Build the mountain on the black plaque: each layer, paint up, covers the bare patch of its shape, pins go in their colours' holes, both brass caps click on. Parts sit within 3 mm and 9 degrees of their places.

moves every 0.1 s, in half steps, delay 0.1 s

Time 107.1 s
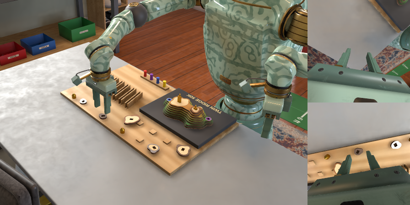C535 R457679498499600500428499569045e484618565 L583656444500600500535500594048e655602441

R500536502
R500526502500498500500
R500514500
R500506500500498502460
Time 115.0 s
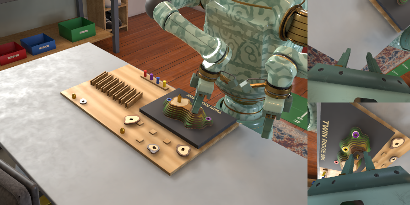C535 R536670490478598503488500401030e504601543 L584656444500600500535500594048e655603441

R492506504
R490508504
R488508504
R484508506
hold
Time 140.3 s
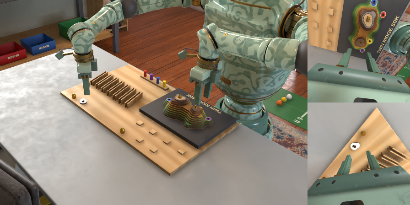C535 R439676523501600501487499599046e474618585 L544658483498600501566501575044e601596438

R494504496498506502500 L593498409
R498500500 L593498409
L593500407
L593500409
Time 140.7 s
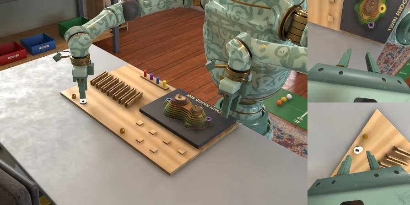C535 R437677521500600501494499600046e475618582 L563657464498600500566501575044e630599435

L587500413498500496500
L569500433
L547500455
L524502476
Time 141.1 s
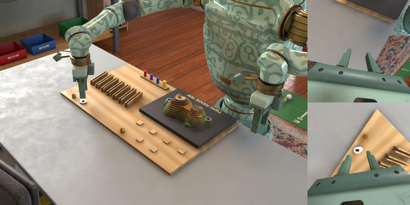C535 R437677521499600501494499600046e475618582 L581656447499600501566500575044e653603440

hold
hold
L500502500
hold
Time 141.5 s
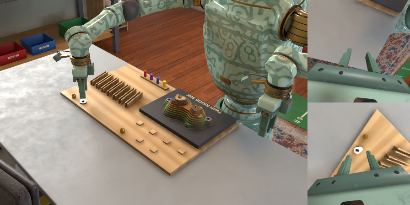C535 R437677521499600501494499600046e475618582 L584656444500600500566500575044e656603441

hold
hold
R500500500
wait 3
R500510500
R500520500
R502532500
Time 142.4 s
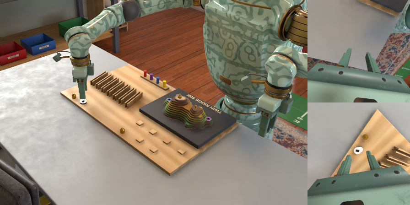C535 R436678521499600501494499600046e475619582 L584656444500600500566500575044e656603441

R504540500
R502538500
R502526500
R500514500
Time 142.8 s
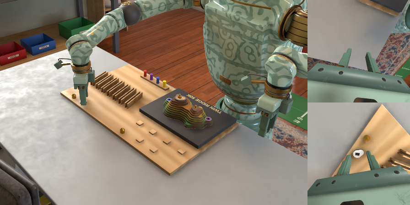C535 R437686521500600501494499600046e477623580 L584656444500600500566500575044e656603441

R500506502500500500460
R500502502500500498460
R500500500500500500468
R500500500
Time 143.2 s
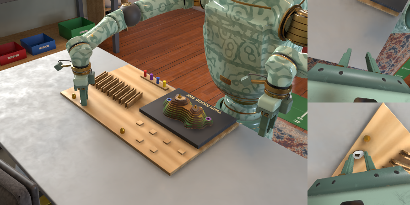C535 R437686521500600501494499600031e477623580 L584656444500600500566500575044e656603441

R502498500
R506486500500494500500
R512472498498482500500
R532468494498456500500
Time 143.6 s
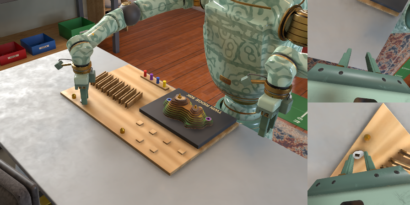C535 R438684521499600501491499600031e476622581 L584656444500600500566500575044e656603441

R550470491500430500500
R562476489500414500500
R566480487500410500500
R568482487498408500500
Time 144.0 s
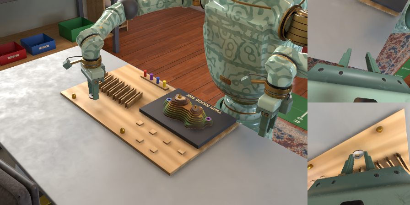C535 R448678519499600500443500582031e474618586 L584656444500600500566500575044e656603441

R568482487498406500500
R568484487500406500500
R568484487500408500500e498480498
R568482485500408500500e500480496
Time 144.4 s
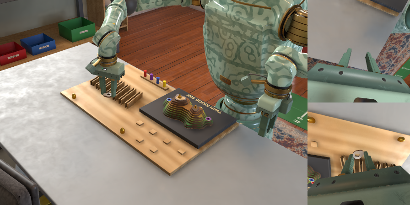C535 R462674516499600499404499527031e473614588 L584656444500600500566500575044e656603441

R566482485498408502500
R568482485498408502500
R568482485500406502500
R568482485500406502500
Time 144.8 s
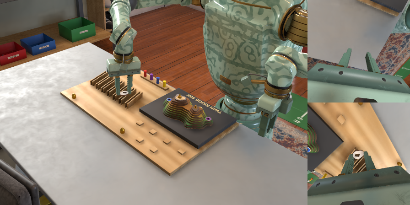C535 R477670513499600497408498461031e473611587 L584656444500600500566500575044e656603441

R566482485498408502500
R566482485498408502500
R568484487500408502500
R568482485500408504500
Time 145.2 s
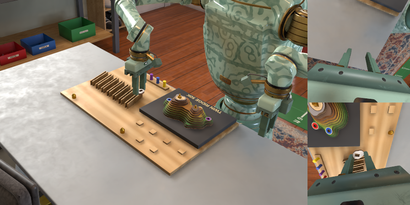C535 R491666510499600496453496412031e474606582 L584656444500600500566500575044e656603441

R568482485498408504500
R568482485498408504500
R568484485498406506500
R568484485500406506500e518474466
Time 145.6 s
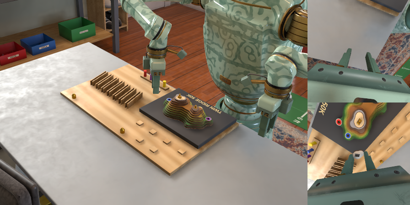C535 R505662506499600494519494402031e477600576 L584656444500600500566500575044e656603441

R568486485500408504500
R568494485498410504500
R564502487498414504500
R548510491500434504500
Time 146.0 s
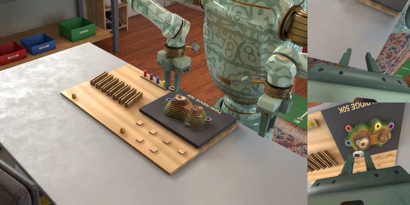C535 R519660503500600493576496435031e481596568 L584656444500600500566500575044e656603441

R530514494500458502500
R516510498498480500500
hold
hold
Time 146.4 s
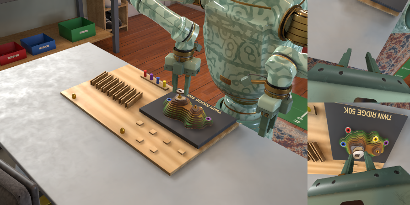C535 R525662502500600492591496458031e484595564 L584656444500600500566500575044e656603441

hold
R498512502502502500500
R498522502
R500522502
R500514500
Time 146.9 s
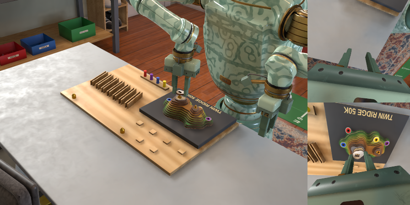C535 R525664502500600493590497457031e484596564 L584656444500600500566500575044e656603441

R500508500
R500506498
R502504498
R502502496
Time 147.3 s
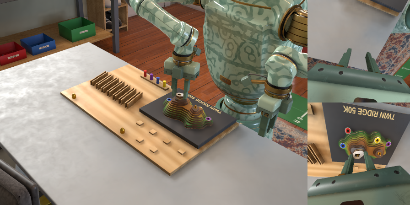C535 R524666502500600493590497457031e484597563 L584656444500600500566500575044e656603441

hold
R500504498
R500506500
R500506502
hold
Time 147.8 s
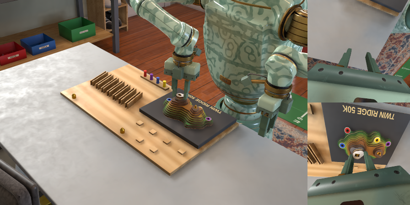C535 R525666502500600493590497457031e484598563 L584656444500600500566500575044e656603441

hold
hold
R500506500508502502500
R500508500516502502510
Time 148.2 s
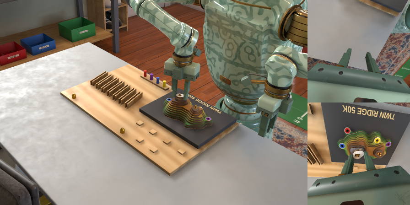C535 R525666502500600493590497457031e484598563 L584656444500600500566500575044e656603441

hold
R500500502506500500500
R498484508502502500500
R496472514500508500486
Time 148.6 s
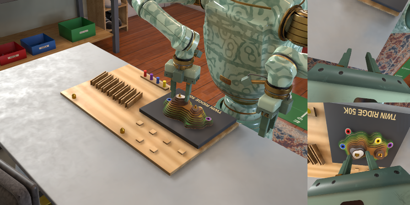C535 R524667502500600502590501456041e486596560 L584656444500600500566500575044e656603441

R483468542498522500500
R471476574500538500500
R461494597500550500500e449498591
R456516611500556500500
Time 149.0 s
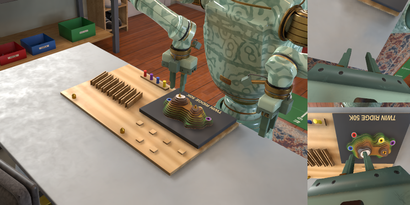C535 R521661510500600501582501443027e482593568 L584656444500600500566500575044e656603441

R454530617500560500500
R452534619500562500500
R454536619500562500500
R454538619500562500500
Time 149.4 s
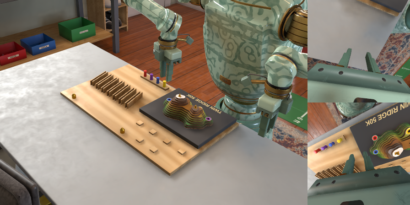C535 R512665533500600500552500414027e472598592 L584656444500600500566500575044e656603441

R454538615502560500500
R459538607502556500500
R471532582500542500500
R481526552500526500500
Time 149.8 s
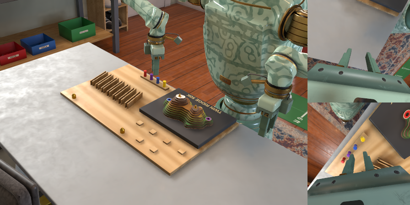C535 R503672557500600499512499401027e471604620 L584656444500600500566500575044e656603441

R492514524502512500500
hold
R500504502
hold
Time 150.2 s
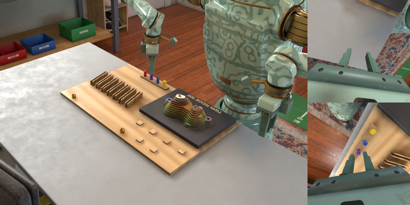C535 R501675564501600499499499400027e473606628 L584656444500600500566500575044e656603441

hold
hold
R502508500
R500516500
R500526500
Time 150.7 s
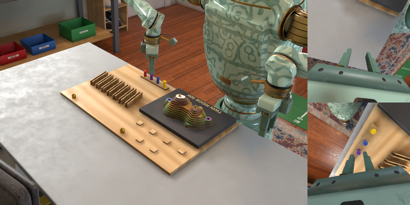C535 R501676564500600500500500400027e473606628 L584656444500600500566500575044e656603441

R500534500
R500530502
R500522502
hold
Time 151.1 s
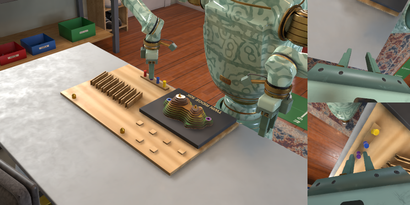C535 R500681564501600500500500400027e473609628 L584656444500600500566500575044e656603441

R502506500500500500473
hold
R500502500
hold
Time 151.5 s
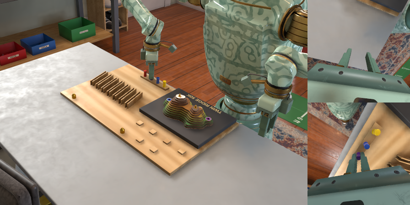C535 R500682564500600500500500400012e473609627 L584656444500600500566500575044e656603441

R500498500
R502480498
R506460492
R522448468
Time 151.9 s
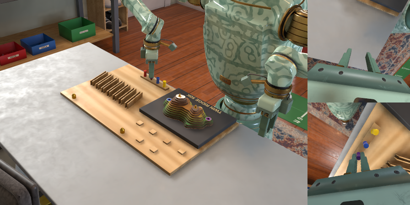C535 R500679563500600500499500400012e473608627 L584656444500600500566500575044e656603441

R541446439
R557458411500500500500
R567472397
R571478391
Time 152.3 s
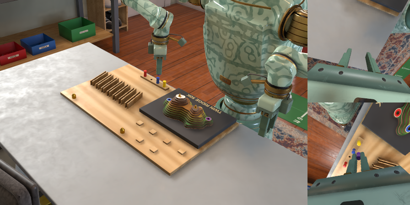C535 R511669546500600500500500400012e470604604 L584656444500600500566500575044e656603441

R574478389
R574478389
R572478389
R572480389
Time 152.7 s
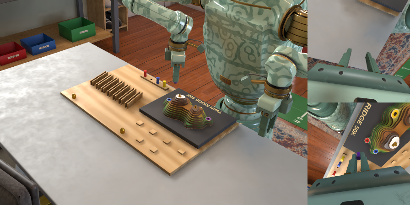C535 R524664526500600501500501400012e474603581 L584656444500600500566500575044e656603441

R572482389
R572488387
R572496389
R565514401
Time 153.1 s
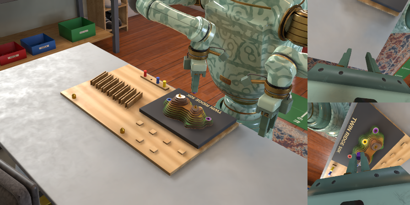C535 R539661503500600501500501400012e488600557 L584656444500600500566500575044e656603441

R553532417e571522437
R533540444
R512536472
R502522490
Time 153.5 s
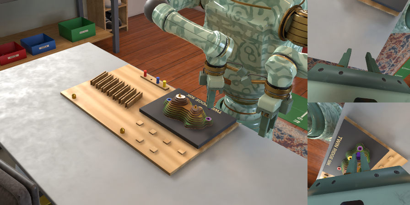C535 R549666488500600500500500400012e503604543 L584656444500600500566500575044e656603441

hold
hold
hold
R498514502504500500500
R498524502510500500500
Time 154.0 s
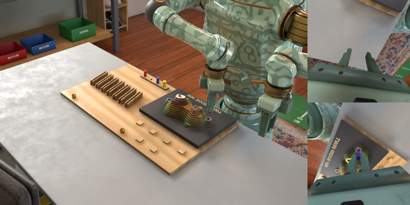C535 R549668487500600500500500400012e504606543 L584656444500600500566500575044e656603441

R500528500512500500500
R500526500512500500500
R500520502
R500514502
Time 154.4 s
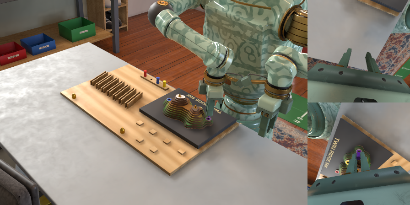C535 R548673487500600508500508400012e507608541 L584656444500600500566500575044e656603441

R500508500500500500500
R500504498
R500504496498500500500
R500504498494500500500
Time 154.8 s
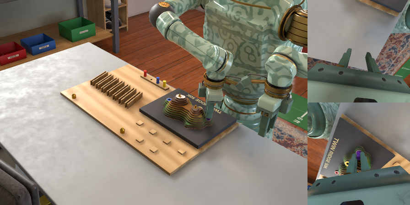C535 R548674487500600509499509400012e508609540 L584656444500600500566500575044e656603441

R498504500488500502500
R500506502484500502500
hold
hold
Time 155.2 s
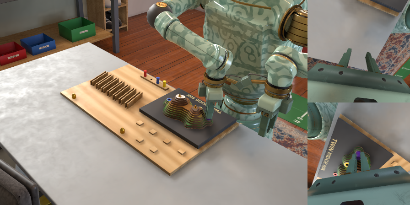C535 R549675487499600501500501400012e505610542 L584656444500600500566500575044e656603441

hold
R500504502
R500504502498500500510
R500504502498500500509
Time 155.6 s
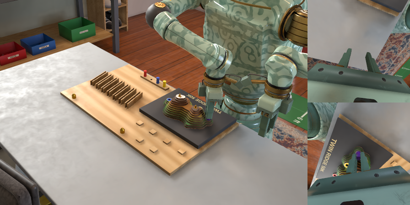C535 R549675487499600500500500400012e505610542 L584656444500600500566500575044e656603441

hold
hold
R500498500
R498478504
R494456510500496500506
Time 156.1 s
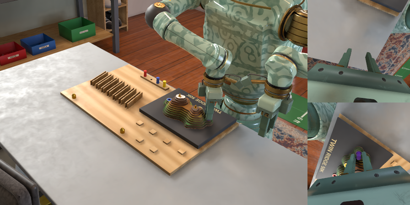C535 R549675487499600499500499400021e504610543 L584656444500600500566500575044e656603441

R480442536500484500500
R465444564500470500500
R449468591502456500500e425466569
R439494609502448500500
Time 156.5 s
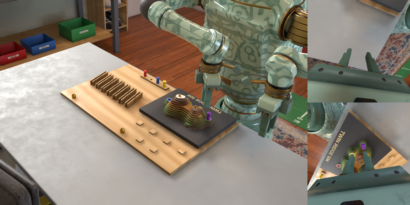C535 R544664494499600499511499401027e497602548 L584656444500600500566500575044e656603441

R432516619502442500500
R430524623502442500500
R432530623502442500500
R432534623502442500500
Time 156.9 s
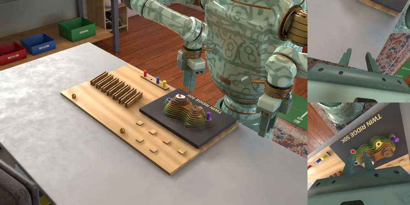C535 R531665518500600499548499412027e481600568 L584656444500600500566500575044e656603441

R432536623502442500500
R436536615502444500500
R453532589502458500500
R471526558502474500500
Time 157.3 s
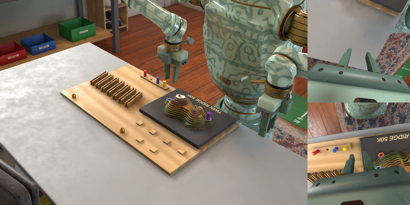C535 R516673545501600499582499442027e471599600 L584656444500600500566500575044e656603441

R486516528502486500500
hold
hold
hold
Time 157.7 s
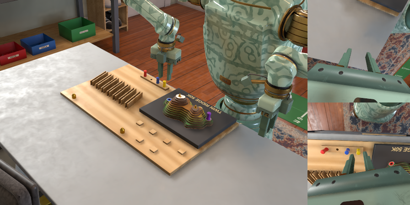C535 R514675550501600500586499450027e470599604 L584656444500600500566500575044e656603441

R500510500
R500518500
R500528500
R500534502
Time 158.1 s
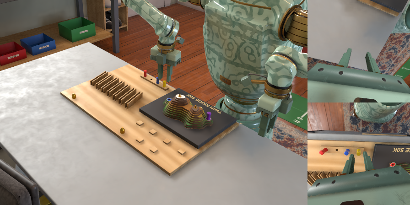C535 R513677550501600500586499450027e470600603 L584656444500600500566500575044e656603441

R500532502500500502500
R500522502
R500512500
R502506500500500500473
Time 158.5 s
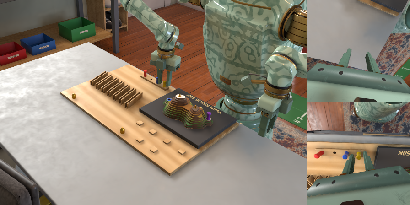C535 R513682550500600500586500450027e470603602 L584656444500600500566500575044e656603441

R502502500
hold
hold
R500500500
R504484492
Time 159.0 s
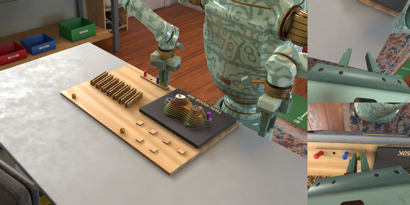C535 R513683550500600500586500450011e470603602 L584656444500600500566500575044e656603441

R514466476
R533454442
R549450415
R561450397
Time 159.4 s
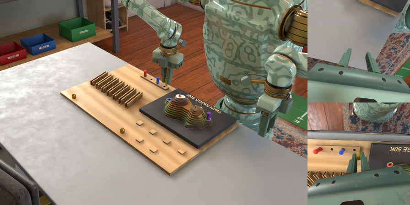C535 R516676544500600500586500450011e471600595 L584656444500600500566500575044e656603441

R566452389
R566456387
R566462387e559486397
R564478389
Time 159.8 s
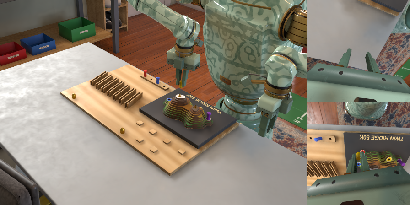C535 R529666522500600501586501450011e480595571 L584656444500600500566500575044e656603441

R559496399
R543510425
R525518454
R508516480
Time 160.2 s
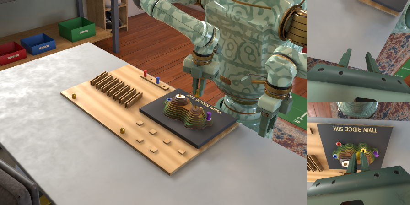C535 R541663501500600501586501450011e493596553 L584656444500600500566500575044e656603441

hold
hold
R500502502
hold
hold
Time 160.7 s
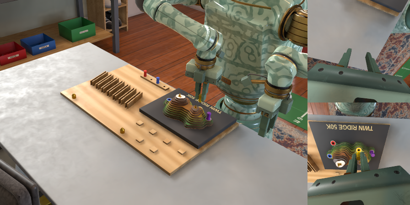C535 R542665498500600500586500450011e495597551 L584656444500600500566500575044e656603441

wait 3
R500514502502500504500
R500524502504500508500
R502526500506500510500
R500524500504500510500
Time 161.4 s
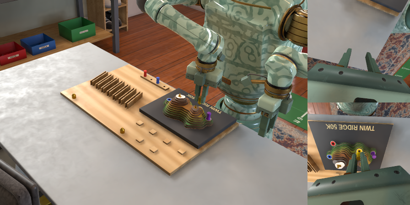C535 R542669499496600503586505450011e497598548 L584656444500600500566500575044e656603441

R500520500502500508500
R500514500
R502508500
R502504500500500498500
